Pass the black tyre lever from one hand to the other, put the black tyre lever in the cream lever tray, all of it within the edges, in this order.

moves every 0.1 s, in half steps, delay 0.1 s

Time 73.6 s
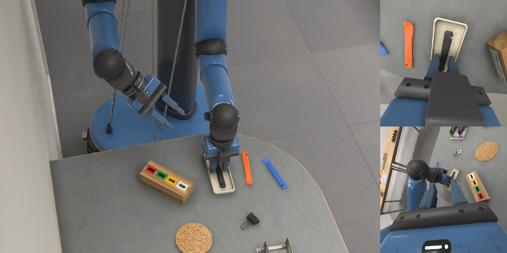C552 R503823501573566479441544433036e447800591 L535882504500600496402500480025e528842584

L501424496485500498500
L501416496479500498500
L501420496475500499500
L499442496479500498500
L501464498487500500500
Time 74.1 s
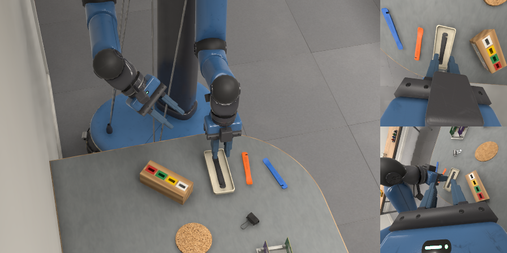C552 R503823501573565479441544432036e447800591 L535862503502597477402498481025e528842587

L501484498
hold
hold
L498498501499500498500
hold
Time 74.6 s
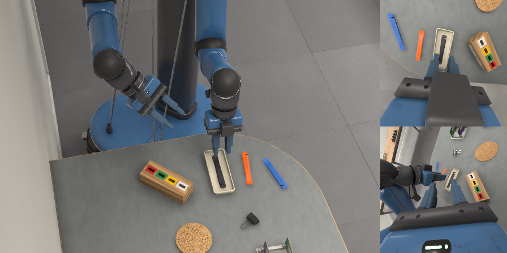C552 R503823501573566479441544433036e447800591 L535860503503597475402498481025e528842587

L501500502500500500500
hold
hold
hold
hold
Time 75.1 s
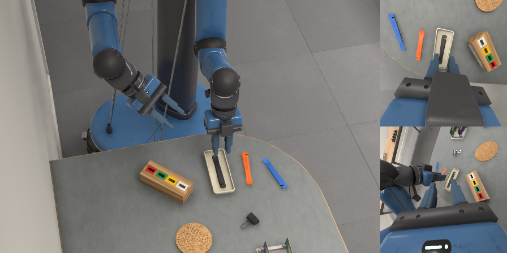C552 R503823501573566479441544433036e447800591 L536860503503597475402498481025e528842587

hold
hold
hold
hold
hold
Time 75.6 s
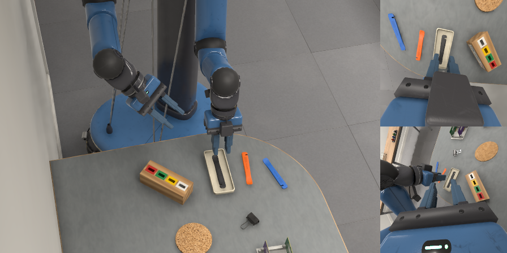C552 R503823501573566479441544432036e447800591 L536860503503597475402498481025e528842587

done
